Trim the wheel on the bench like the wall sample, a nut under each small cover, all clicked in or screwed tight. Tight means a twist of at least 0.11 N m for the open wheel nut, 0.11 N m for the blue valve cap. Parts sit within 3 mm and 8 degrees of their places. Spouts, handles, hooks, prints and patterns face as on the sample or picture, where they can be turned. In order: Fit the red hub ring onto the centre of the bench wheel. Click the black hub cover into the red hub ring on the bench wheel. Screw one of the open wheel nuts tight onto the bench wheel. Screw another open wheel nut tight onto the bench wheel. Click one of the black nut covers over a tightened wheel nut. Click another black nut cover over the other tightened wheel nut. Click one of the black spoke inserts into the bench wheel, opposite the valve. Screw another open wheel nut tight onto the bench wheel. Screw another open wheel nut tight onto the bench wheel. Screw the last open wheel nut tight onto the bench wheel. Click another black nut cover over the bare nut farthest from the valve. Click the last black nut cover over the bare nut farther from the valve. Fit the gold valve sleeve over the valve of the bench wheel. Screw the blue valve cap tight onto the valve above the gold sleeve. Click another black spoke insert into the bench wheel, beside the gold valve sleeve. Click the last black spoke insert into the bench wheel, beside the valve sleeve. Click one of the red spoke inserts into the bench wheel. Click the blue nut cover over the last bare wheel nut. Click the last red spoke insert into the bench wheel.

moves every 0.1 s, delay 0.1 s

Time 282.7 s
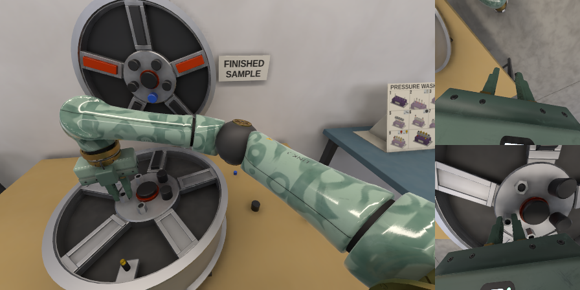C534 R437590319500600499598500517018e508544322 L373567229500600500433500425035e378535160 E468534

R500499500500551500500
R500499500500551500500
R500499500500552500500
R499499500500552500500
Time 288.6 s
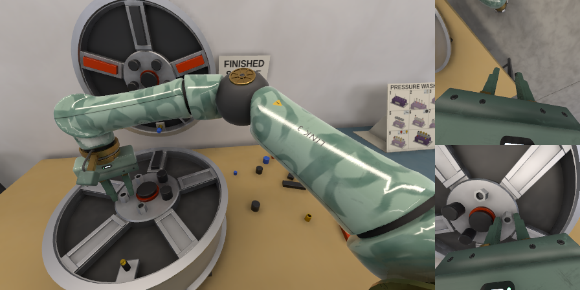C534 R437587319500600499412500452027e510521319 L373567229500600500434500425035e378535160 E468534

R538485508500500500503
R548491511
R552496511500500500503
R553499511
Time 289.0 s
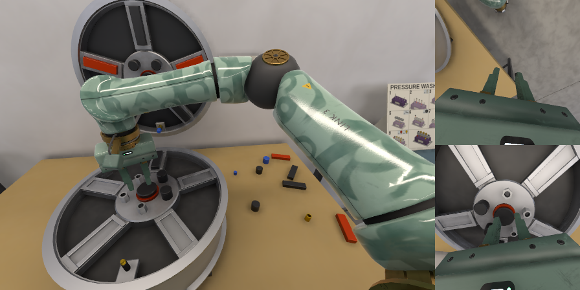C534 R454581323500600499412499452033e529516326 L373567229500600500433500425035e378535160 E468534

R553500512
R553500511
R553500511500500499504
R554500512
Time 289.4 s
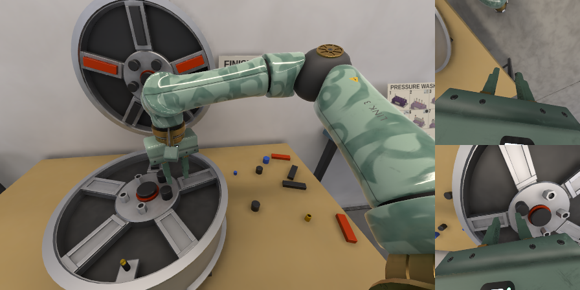C534 R477581329499600500412499452037e552516330 L373567229500600500433500425035e378535160 E468534

R553501512499500499503
R553502511
R553505511
R551512511
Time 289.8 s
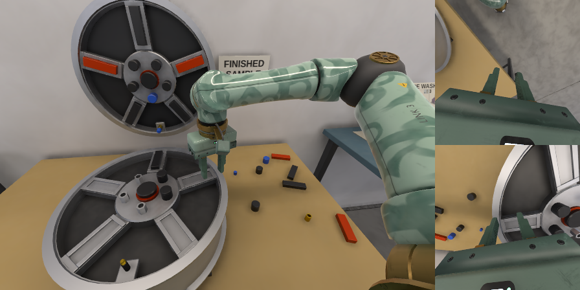C534 R500582334499600499412499452040e575520327 L373567229500600500433500425035e378535160 E468534

R548520510500500499504
R543530510
R536537508500500499503
R530542507
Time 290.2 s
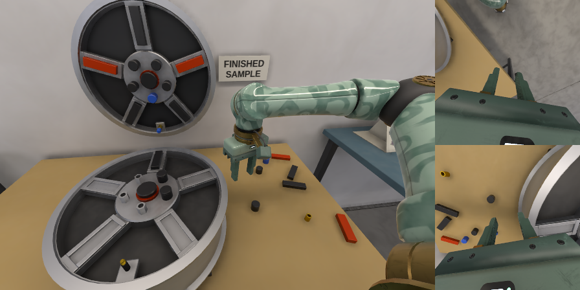C534 R520592339500600499412499452047e592531322 L373567229500600500434500425035e378535160 E468534

R525544505
R520541504
R515536503
R509530502e500508500
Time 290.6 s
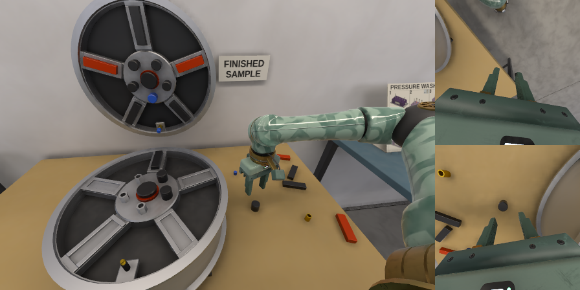C534 R530611341500600499412500452047e597540320 L373567229500600500434500425035e378535160 E468534

R505524501e499504501
R501515501
R500508500
hold
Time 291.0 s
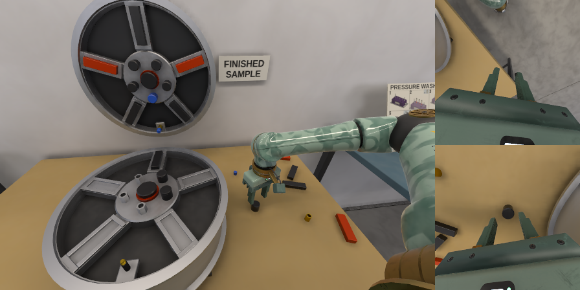C534 R532620342500600499412500452047e596541320 L373567229500600500434500425035e378535160 E468534

R500500499
hold
hold
hold
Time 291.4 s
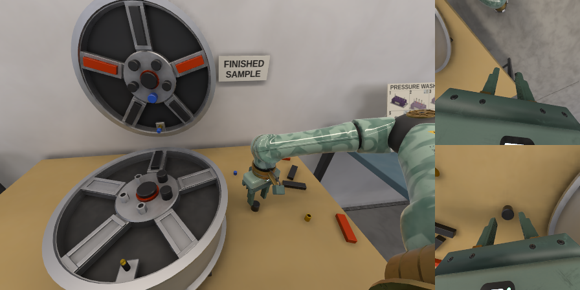C534 R532621342500600499412500452047e596541320 L373567229500600500433500425035e378535160 E468534

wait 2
R500507500
R500515500
R500517500
R500515500
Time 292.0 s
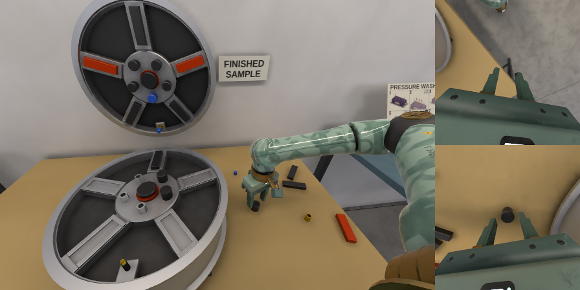C534 R532626342500600499412500452047e595543321 L373567229500600500433500425035e378535160 E468534

R500511499
R500506499
R500502500
hold
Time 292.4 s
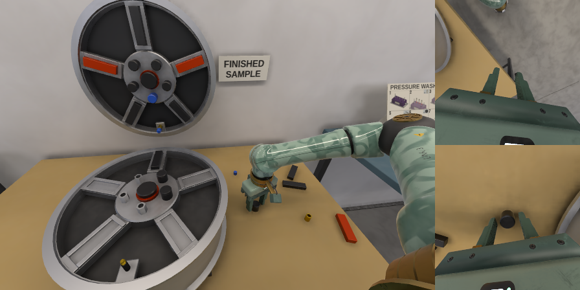C534 R532630341500600499412500452047e594544322 L373567229500600500434500425035e378535160 E468534

hold
R501500500500500500460
R501500500500500500460
R500500499500500500461
hold
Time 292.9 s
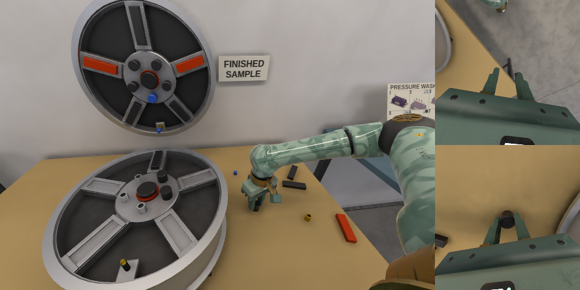C534 R532630342500600499412500452029e594544322 L373567229500600500434500425035e378535160 E468534

hold
hold
R500490500
R500479500
R499465500
